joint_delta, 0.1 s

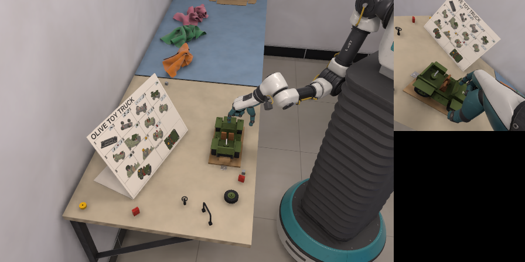R joints 6 4 100 -23 -78 46, 457 -330 910, 4 -2 -100, 70 -72 4, 49, tips 15 3 124, 15 91 126, 6 43 74, -10 40 66, -21 39 60. Torso joints 448. Base. Camera 1208 413 1877, -42 -58 -70, -81 59 -1

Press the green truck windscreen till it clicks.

R510509501526470491497t500500500i501494501m500500500r500500500l500500500 B500500500
